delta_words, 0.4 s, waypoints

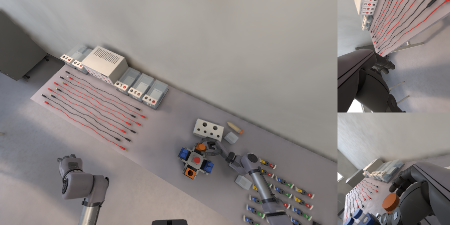R 198 779 89, -96 27 -3, -3 -2 100, 42, tips 15 18 124, 23 76 125, 5 75 126, -11 40 64, -27 38 58. L -450 655 -41, -68 63 -36, 24 -27 -93, 96, tips 15 12 123, 26 -105 124, 5 -106 125, -16 -106 122, -40 -102 103. Base. Camera 916, 0 93 36, 100 0 0

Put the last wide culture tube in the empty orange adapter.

R right 59 down 1 away 23 tipnear 6 cw 8 tipright 14 open 6t500497500i500503500m500503500r500500502l500500501 L right 0 B500500500
